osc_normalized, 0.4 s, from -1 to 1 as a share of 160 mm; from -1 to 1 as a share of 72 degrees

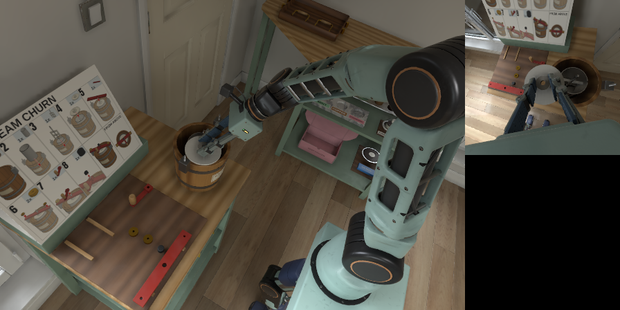R 476 -112 1085, 51 26 -82, 46 -89 1, 32. Base. Camera 239 382 1749, 19 -59 -78, -86 -48 16

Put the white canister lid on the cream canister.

[0.075, -0.132, -0.007, 0.000, 0.000, 0.000, 0.70, 0.000, 0.000, 0.000]
